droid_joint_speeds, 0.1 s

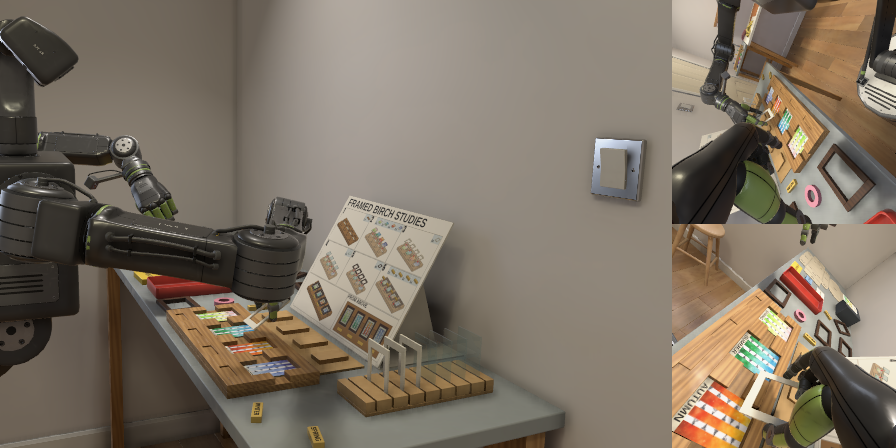R joints 80 31 -81 99 94 -60 -28, 449 -4 77, 7 -2 -100, -1 100 -2, 40, tips 15 9 125, 15 85 126, 6 43 69, -10 41 60, -22 41 55. L joints 56 109 -52 126 136 -58 -94, 318 334 171, 44 -2 -90, 8 100 1, 64, tips 15 7 124, 15 -100 125, 6 -44 75, -10 -40 66, -22 -39 59. Torso joints 344. Base. Camera 19 -1223 461, 42 89 -16, 91 -42 3

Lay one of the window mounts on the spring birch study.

[-0.07, -0.74, 0.01, -0.81, 0.42, -0.25, 0.10, 0.73, 0.000, 0.000, 0.000, 0.000, 0.000, 0.000, 0.000, 0.000, 0.000, 0.000, 0.000, 0.000, 0.000, 0.000, 0.000, -0.01, 0.00, 0.00, 0.01, -0.01, 0.02, 0.01, 0.34, 0.000, 0.000, 0.000, 0.000, 0.000, 0.000, 0.000, 0.000, 0.000, 0.000, 0.000, 0.000, 0.000, 0.000, 0.000, 0.005, 0.000, 0.000, 0.00]
